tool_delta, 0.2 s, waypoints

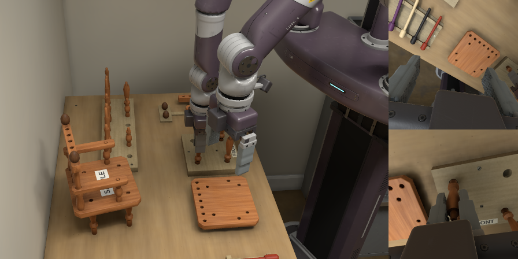R 64 838 1016, 0 100 0, -14 0 99, 20. L 104 617 728, 0 100 0, -53 0 85, 94. Base. Camera 925, 4 61 79, 100 -6 0

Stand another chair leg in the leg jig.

R500500500500500500480 L500500500 B500500500
